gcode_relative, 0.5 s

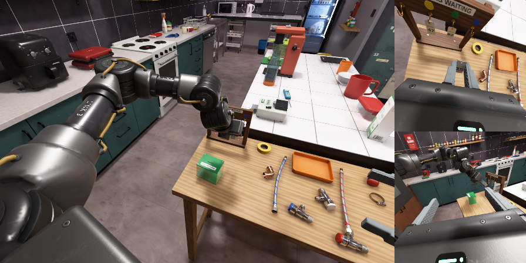R 446 -120 319, 9 99 -7, 99 -8 7, 110. L 655 235 168, 67 -6 -74, 8 -98 16, 19. Camera 121 47 614, 65 44 -63, 56 -83 0

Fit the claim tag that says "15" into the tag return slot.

T2 G91 G1 X-64.6 Y18.9 Z-30.3 A7.8 B-17.5 C-0.3 S0.0
